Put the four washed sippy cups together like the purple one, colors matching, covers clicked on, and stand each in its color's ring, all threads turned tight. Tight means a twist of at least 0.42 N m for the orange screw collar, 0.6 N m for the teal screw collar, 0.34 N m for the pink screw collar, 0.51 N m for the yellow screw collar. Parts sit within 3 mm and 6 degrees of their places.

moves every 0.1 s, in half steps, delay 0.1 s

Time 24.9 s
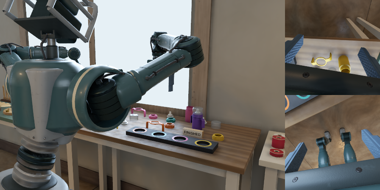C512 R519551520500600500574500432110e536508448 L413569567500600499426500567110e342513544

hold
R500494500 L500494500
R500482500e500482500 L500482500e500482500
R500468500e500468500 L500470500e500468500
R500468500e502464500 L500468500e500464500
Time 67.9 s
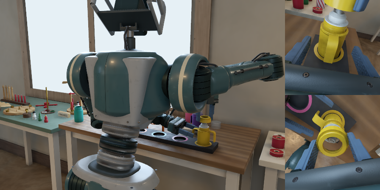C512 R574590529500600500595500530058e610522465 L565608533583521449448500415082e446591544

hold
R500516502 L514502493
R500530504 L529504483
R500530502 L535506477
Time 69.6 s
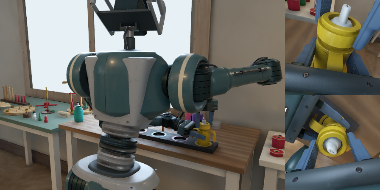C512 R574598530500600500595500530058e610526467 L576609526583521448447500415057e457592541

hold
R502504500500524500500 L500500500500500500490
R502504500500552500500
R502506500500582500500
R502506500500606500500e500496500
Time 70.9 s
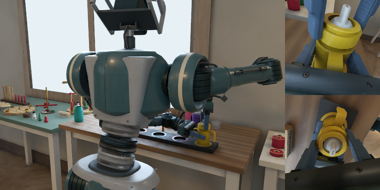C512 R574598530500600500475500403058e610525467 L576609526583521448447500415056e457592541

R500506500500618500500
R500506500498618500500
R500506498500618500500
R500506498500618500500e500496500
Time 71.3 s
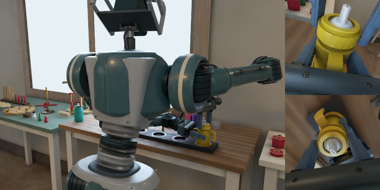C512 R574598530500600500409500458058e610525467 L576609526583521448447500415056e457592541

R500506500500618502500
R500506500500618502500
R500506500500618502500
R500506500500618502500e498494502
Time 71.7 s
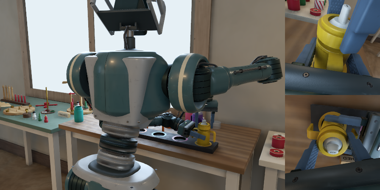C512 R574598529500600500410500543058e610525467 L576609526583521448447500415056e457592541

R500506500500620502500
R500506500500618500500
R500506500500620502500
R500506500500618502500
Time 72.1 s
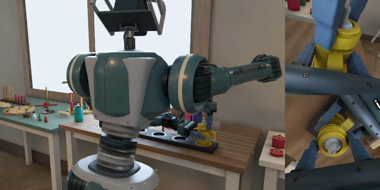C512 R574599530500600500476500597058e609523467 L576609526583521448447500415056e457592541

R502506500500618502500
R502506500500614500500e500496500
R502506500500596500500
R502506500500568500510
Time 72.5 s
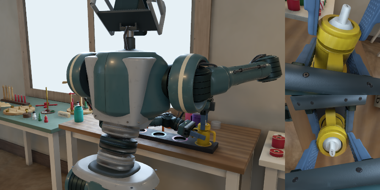C512 R574599530500600500548500588058e609523467 L576609526583521448447500415056e457592541

R502506500500538500500
R500504500
hold
R500498500500496500500
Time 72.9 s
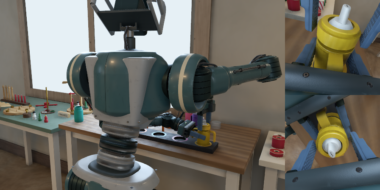C512 R574600530500600500567500574068e609523468 L576609526583520448447500415056e457592541

R500498500500476500500
R500500500500448500500
R500502498500418500500
R500500500500396500500e502498496
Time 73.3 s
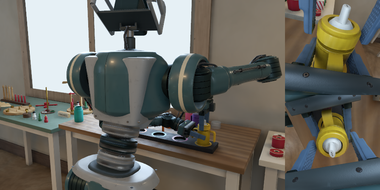C512 R574599530500600500535500594068e609524467 L576609526583520448447500415056e457592541

R500500500500386500500
R500500500500382500500
R500500498500382500500
R500500500502384500500e500496498
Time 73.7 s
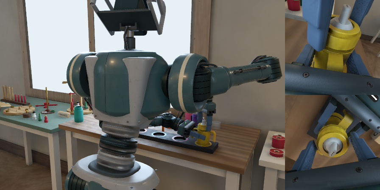C512 R574599529500600500460500592068e609524467 L576609526583520448447500415056e457592541

R500500500502384500500
R500500500500382500500
R502500500500382500500
R502500500500384500500
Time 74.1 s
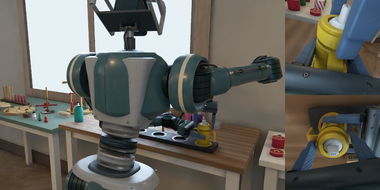C512 R574599529500600500401500516068e610525467 L576609526583520448447500415056e457592541

R500500500500384500500e500498500
R500500500500384500500
R500500500502382500500
R500502500500382500500
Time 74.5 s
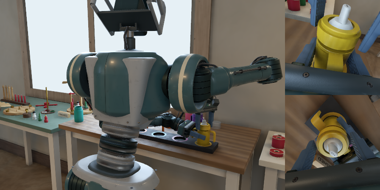C512 R574599529500600500425500433068e610525467 L576609526583520448447500415056e457592541

R500500502500384500500
R500500502500388500500e498496504
R500500500500406500500
R500500500500434500486
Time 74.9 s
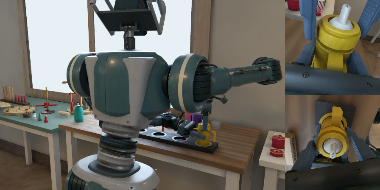C512 R574599530500600500497500400068e610525467 L576609526583520448447500415056e457592541

R500500500500464500500
hold
hold
R500500500500504500500
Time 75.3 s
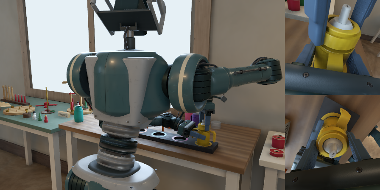C512 R574599530500600500513500401058e610526467 L576609526583520448447500415056e457592541

R500500500500524500495
R500500500500552500500
R500500500500582500500
R500500500500606500500
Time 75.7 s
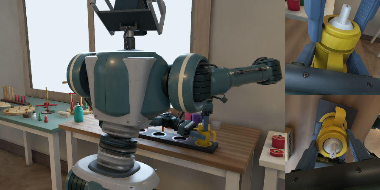C512 R574600530500600500476500403058e610526467 L576609526583520448447500415056e457592541

R500500500500616500500e500496500
R500500500500616500500
R500500500500616500500
R500500500500618500500e498494502
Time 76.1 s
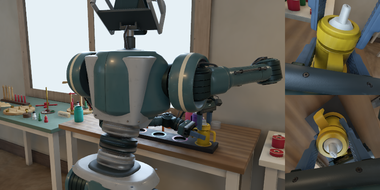C512 R574600530500600500410500457058e610526467 L576609526583520448447500415056e457592541

R500500500500618500500
R500500502500618500500
R502500502500618500500
R502500500500618500500e498492502
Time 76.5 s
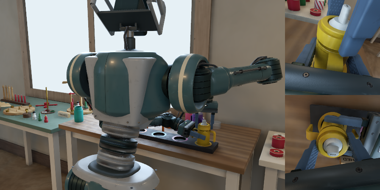C512 R574600530500600500410500543058e610525467 L576609526583521448447499415056e457592541

R502500500500616500500
R502500500498618500500
R502500500498618500500
R502500500498618500500
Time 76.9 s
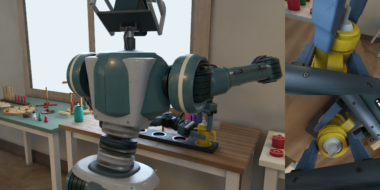C512 R574600530500600500476500597058e609524467 L576609526583521448447499415056e457592541

R502500500500618500500
R502500500500614500500e498490502
R502500500498592500500
R502500500498566500500
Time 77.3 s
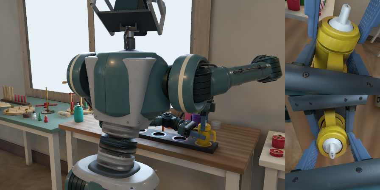C512 R574600530500600500554500584058e609523468 L576609526583521448447499415056e457592541

R502500498500538500500
hold
hold
R500500500
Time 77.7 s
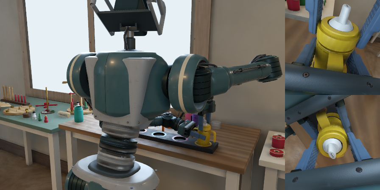C512 R574600530500600501567500574058e609523467 L576609526583521448447500415056e457592541

R500500500498500500510
hold
hold
hold
R500500500500496500500
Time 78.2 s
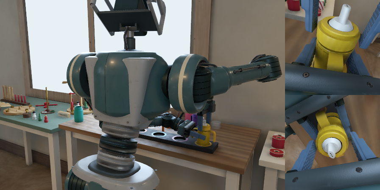C512 R574600530500600500567500574068e609523468 L576609526583520448447500415056e457592541

R500500500500474500500
R500500500500448500500
R500500500500420500500
R500500500502396500500
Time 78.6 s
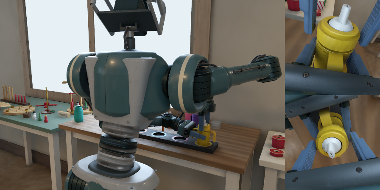C512 R574600530500600500544500590068e609524468 L576609526583520448447500415056e457592541

R500500500502386500500
R500500500500384500500e500498500
R500500500500384500500
R500500500500384500500
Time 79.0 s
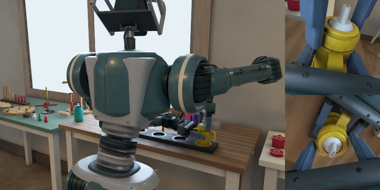C512 R574600530500600500461500592068e609524467 L576609526583520448447500415056e457592541

R500502500500384500500
R500500500502382500500e500498500
R500500500502384500500
R500500500502384500500
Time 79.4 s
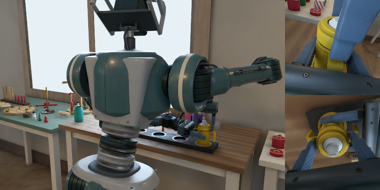C512 R574600530500600500404500528068e610525467 L576609526583520448447500415056e457592541

R500500500500384500500
R500500500500388498500
R500500500500408500500e498494502
R500500500500434500486
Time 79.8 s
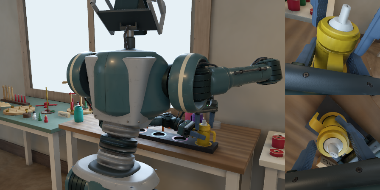C512 R574600530500600500416500447068e610525467 L576609526583520448447500415056e457592541

R500500502500464500500
R500500500
hold
R500500500500504500500
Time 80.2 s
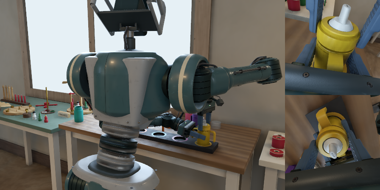C512 R574600530500600500430500429058e609525467 L576609526583520448447500415056e457592541

R500500500500524500494
R500500500500546500500
R500500500500574500500
R500500500500596500500
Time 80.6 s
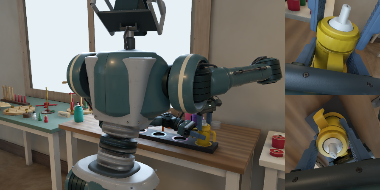C512 R574600530500600500418500442058e610525467 L576609526583520448447500415056e457592541

R500500500500604500500
R502500500500606500500
R502502500500606500500e498496504
R502502500500606500500
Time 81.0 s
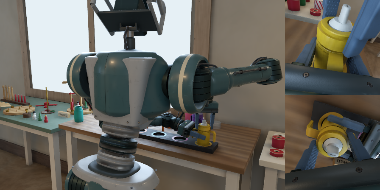C512 R574600530500600500401499514058e610526467 L576609526583521448447500415056e457592541

R500502500500606500500
R502502500498608500500
R502502500498606500500e498492502
R502502500500606500500
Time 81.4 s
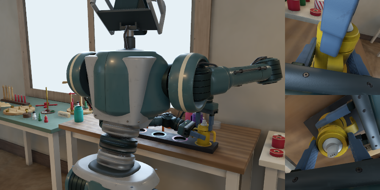C512 R574600530499600500450500587058e609525467 L576609526583521448447499415056e457592541

R500502500500606498500
R502502500498604500500
R502502500498584500500
R502502500500560500500
